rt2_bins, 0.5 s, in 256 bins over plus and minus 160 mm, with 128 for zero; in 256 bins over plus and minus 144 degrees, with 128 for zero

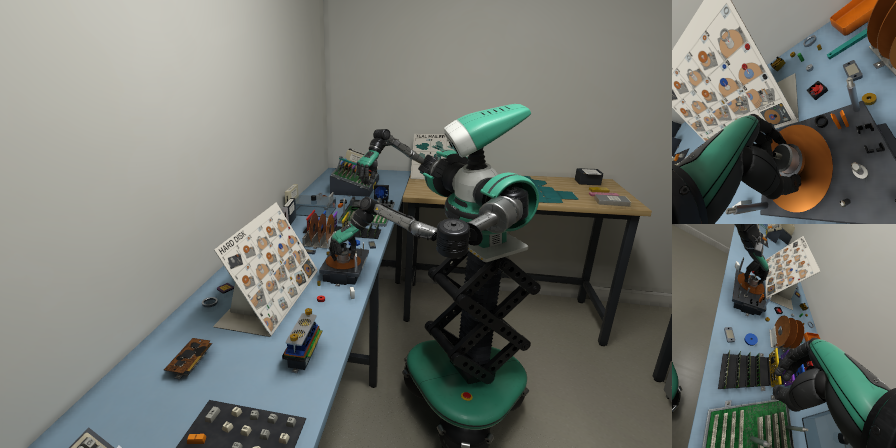R 330 -401 224, 0 0 -100, 87 50 0, 12, tips 15 33 124, 24 60 125, 6 61 125, -10 40 66, -21 40 59. L 577 0 70, -1 1 -100, -98 18 1, 31, tips 16 -13 124, 15 -74 125, 6 -44 66, -10 -42 59, -22 -41 53. Base. Camera 968 1363 762, -24 -90 -37, -96 27 -2

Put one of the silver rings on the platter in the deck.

0 184 146 120 128 128 115 210 128 126 128 128 129 128 128 129 128 128 128 128 128 128 128 128 128 128 128 128 128 166 128 135 129 128 123 129 128 128 128 128 128 128 128 128 128 128 128 128
